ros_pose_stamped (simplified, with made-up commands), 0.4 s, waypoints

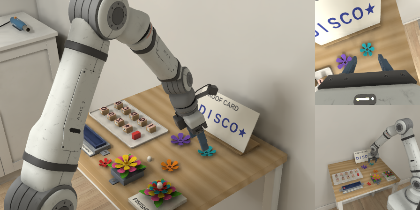R 599 62 61, 28 -10 -95, -35 -94 0, 65. Base. Camera -207 -665 810, 58 65 -50, 73 -68 -4
pose: {position: {x: 0.5987, y: 0.0617, z: 0.0607}, orientation: {x: 0.973, y: -0.177, z: 0.149, w: 0.026}}
gripper: {position: 0.0648}
base: {forward: 0.0000, left: 0.0000, turn_left: 0.000}

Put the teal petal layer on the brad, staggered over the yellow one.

pose: {position: {x: 0.6280, y: 0.0496, z: 0.0551}, orientation: {x: 0.973, y: -0.171, z: 0.150, w: 0.025}}
base: {forward: -0.0007, left: 0.0000, turn_left: 0.000}
